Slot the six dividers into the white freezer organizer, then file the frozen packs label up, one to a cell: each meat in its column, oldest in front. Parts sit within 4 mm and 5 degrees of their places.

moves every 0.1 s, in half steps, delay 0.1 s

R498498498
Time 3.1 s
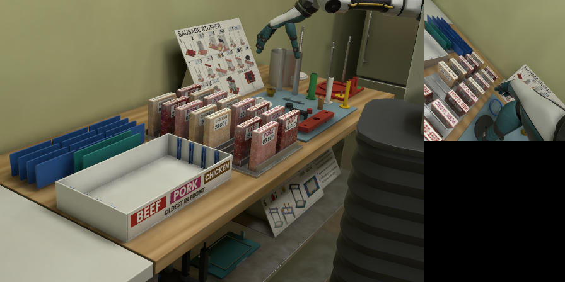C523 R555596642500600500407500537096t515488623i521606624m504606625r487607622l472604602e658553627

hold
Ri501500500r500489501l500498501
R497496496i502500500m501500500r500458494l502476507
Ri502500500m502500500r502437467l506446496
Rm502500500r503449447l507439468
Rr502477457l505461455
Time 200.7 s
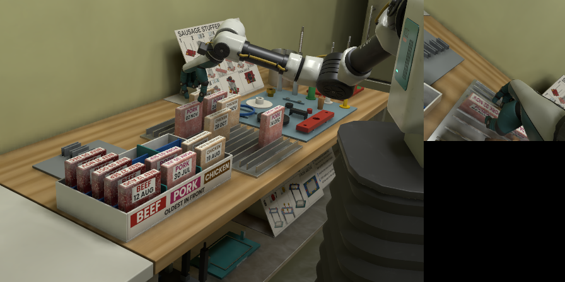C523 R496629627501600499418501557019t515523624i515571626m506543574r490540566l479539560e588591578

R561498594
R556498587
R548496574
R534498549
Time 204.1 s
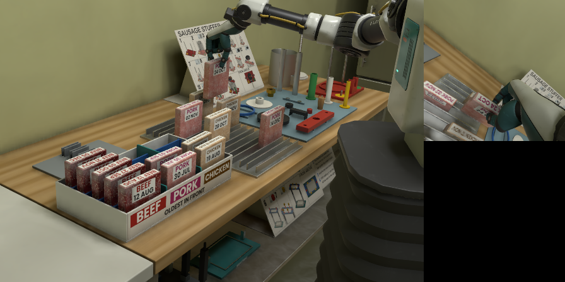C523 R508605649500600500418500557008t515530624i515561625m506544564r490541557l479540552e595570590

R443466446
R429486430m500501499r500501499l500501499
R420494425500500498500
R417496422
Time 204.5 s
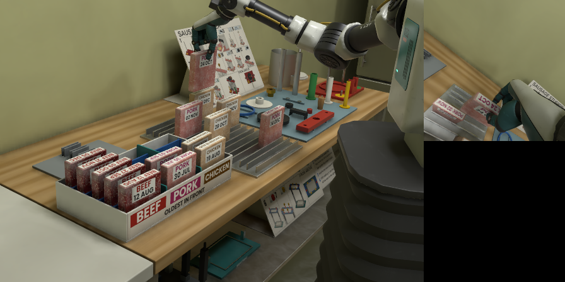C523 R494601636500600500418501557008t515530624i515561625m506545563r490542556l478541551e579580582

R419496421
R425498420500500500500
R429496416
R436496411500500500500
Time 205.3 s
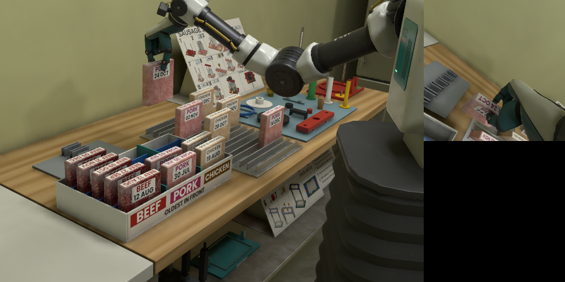C523 R466602599502600499418502558008t515530624i515561625m506545562r490542556l478542551e550590555

R487498391
R499496387
R507496388
R515498386498500498500
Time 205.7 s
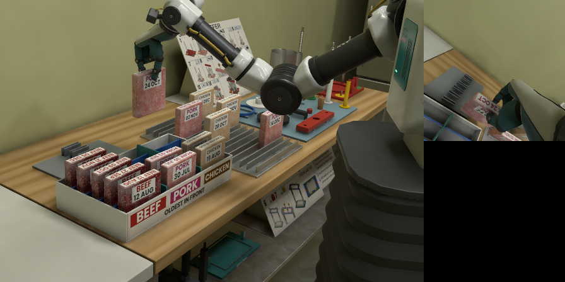C523 R465602576501600499418502558008t515530624i515561625m506545562r490542556l478542551e547597540

R517498388
R519498388
R520496392500500498500
R519496402
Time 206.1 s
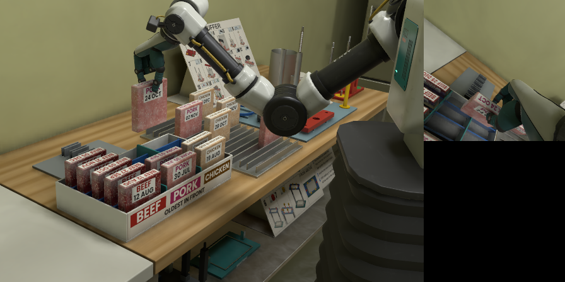C523 R468602556502600498418502558008t515530624i515561625m506545562r490542556l478542551e547602526

R516496419
R511496442
R509496464
R506496485
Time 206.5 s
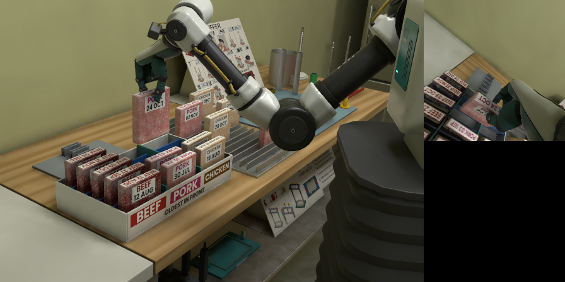C523 R470603540502600498418503558008t515530624i515561625m506545562r490542556l478542551e547604509

R503496493
hold
hold
R500512498
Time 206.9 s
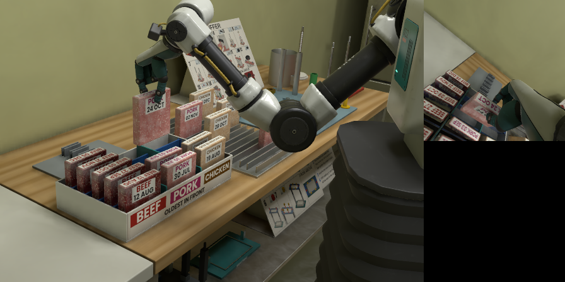C523 R470603540503600498418503558008t515530624i515561625m506545562r490542556l478542551e547604508

R500534500
R500566500
R500592500
R502606498
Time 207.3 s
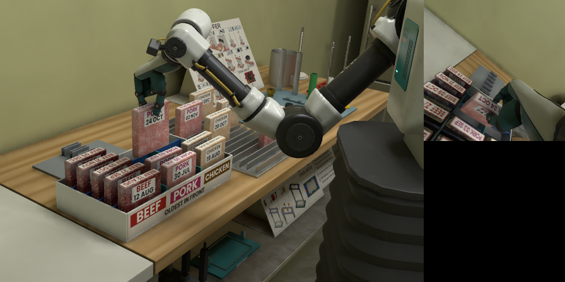C523 R470616540503600498418504558008t515530624i515561625m506545562r490542556l478542551e553609508

R502600498
R504584497
R502560498
R502538498
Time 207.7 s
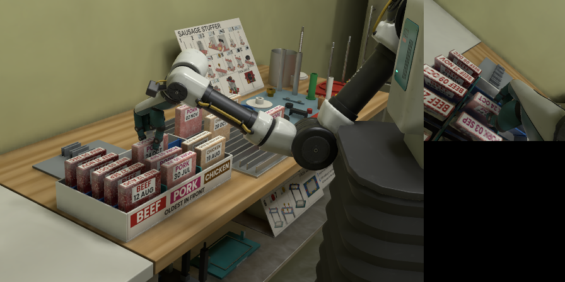C523 R470634540503600498418504558008t515530624i515561625m506545562r490542556l478542551e560613508

R502520498
R504506497
R504500497
hold
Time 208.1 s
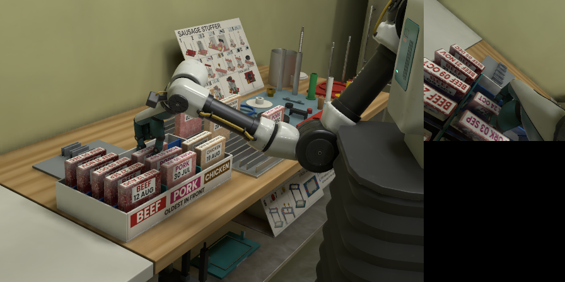C523 R470638540502600498418503558008t515530624i515561625m506545562r490542556l478542551e562615508

hold
R502502498t501511497i502489497r500501500
R502504498t500504499i500496499
Rt500499500i500501500r500499500
R504500497t500497500i500503500r500499500
R502484498t500495500i500505500
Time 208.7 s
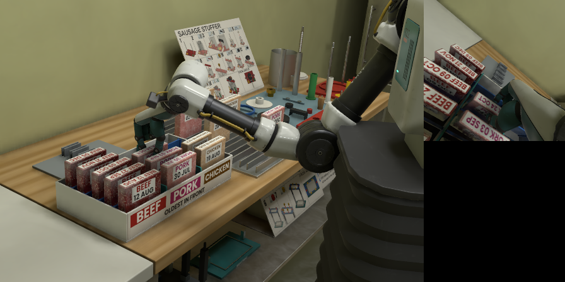C523 R470639540502600498418503558011t515528624i515562626m506545562r490542556l478542551e562615508

R500462500t500493500i500509500m500499505r500500503l501498502
R499440504i500506500m500499504r500499504l500498505
R504436514t500498500m500498508r500499507
R510452539t500501500m500499507
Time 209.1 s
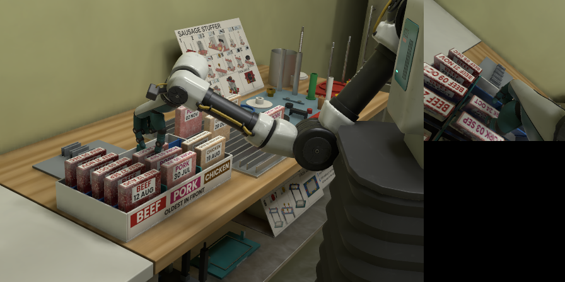C523 R470631541502600498418503558021t515521624i515570626m506544566r490541559l478539554e559613509

R518476568m500500506r500500504l500501503
R524492593500500502500m500500502
R528500607m500501502r500500502l501500502
R531500611
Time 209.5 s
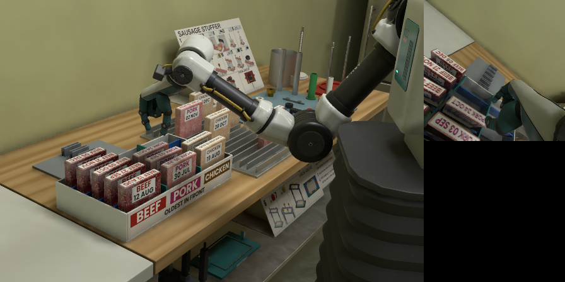C523 R474627557502600498418503558019t515523624i515570626m507543573r490541564l478540557e562614527

R531500611502500502500l500500501
R529500611r500500501l500500501
R529500611
R531500609500498502500
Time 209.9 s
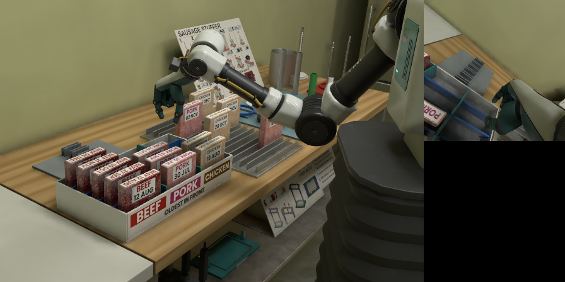C523 R480628581501600499418502558019t515523624i515570626m507544574r490540566l478540559e571610550

R531500609l500499501
R529500611
R529498609
R527498599502502502500
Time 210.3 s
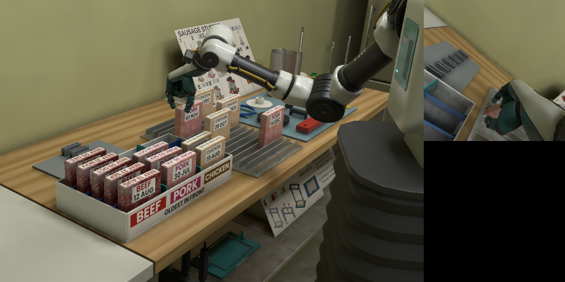C523 R485629602501600499418501557019t515523624i515570626m507544574r490540566l478539560e578603563

R523498584
R517498558502500502500
R511496535
R506496515
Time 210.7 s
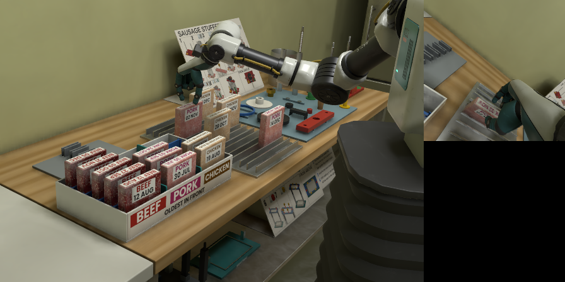C523 R490629621500600500418500557019t515523624i515570626m507544574r490540566l478539560e582595573

hold
hold
hold
R502524498t500505500i500495500
R502548498
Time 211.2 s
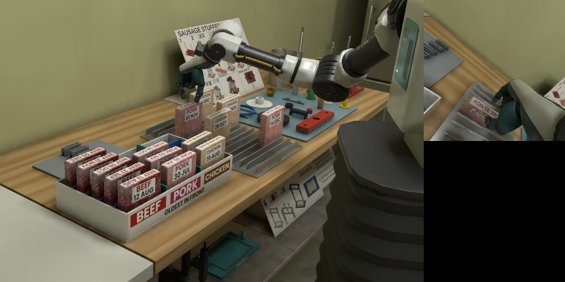C523 R491629622500600500418500557019t515523624i515570626m507544574r490540566l478539560e582596573

R501542496t500505500i500495500
R502516498t500505500i500495500
R502502498t500504500i500495500
Rt500504500
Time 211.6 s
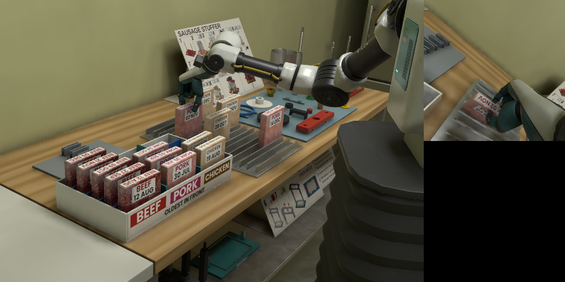C523 R491637622500600500418500557010t515529625i515564626m507544574r490540566l478539560e582598571

Rt500502499i500496499
Rt500508498i501491497m500500498r500500498l501500498
Rt501513496i502486495m500500497r500500497
Rt501515495i502486495m500500497l501501497
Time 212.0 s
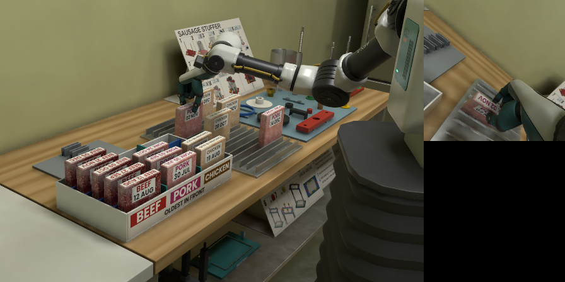C523 R491637622500600500418500557008t515530624i515562625m507544573r490540565l479539559e582598571

Ri502486496m500500497r500500497
Rm500500497r500500497l501500497
Rt501514496m500500497l500500498
Rm500500497r500500497l500500498
